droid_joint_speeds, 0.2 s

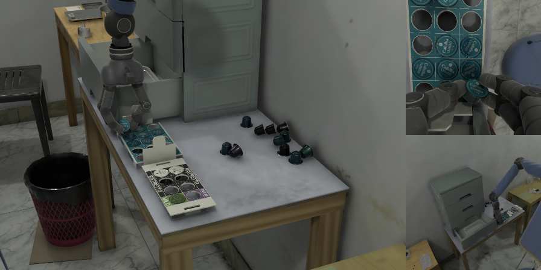R joints 90 20 -121 112 -67 -9 5, 582 -65 46, -5 -11 -99, -100 9 4, 18, tips 0 -21 177, 15 18 177, -15 22 178. Torso joints 786. Base. Camera 224 -1342 695, 37 81 -46, 91 -42 0

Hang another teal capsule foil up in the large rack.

[0.00, -0.01, 0.00, -0.02, 0.00, 0.01, 0.00, 0.98, 0.000, 0.000, 0.000, 0.000, 0.000, 0.000, 0.000, 0.000, 0.000, 0.000, 0.000, 0.000, 0.00]
